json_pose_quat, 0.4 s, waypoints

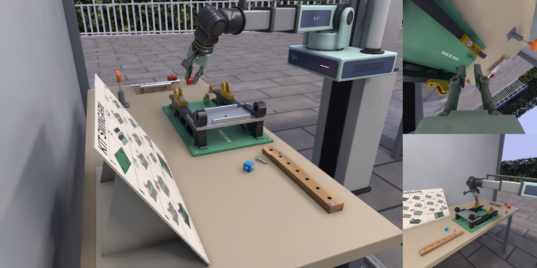R 716 137 972, 13 -53 -84, 69 -56 46, 19. Base. Camera 1015 1127 1237, -28 -86 -43, -95 33 -3
{"arm": {"position": [0.716, 0.137, 0.972], "rotation": [0.282, 0.881, 0.377, -0.048], "gripper": 0.019}, "base": [0.000, 0.000, 0.000]}

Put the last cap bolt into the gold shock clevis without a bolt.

{"arm": {"position": [0.699, 0.199, 0.965], "rotation": [0.177, 0.968, 0.177, 0.001]}}
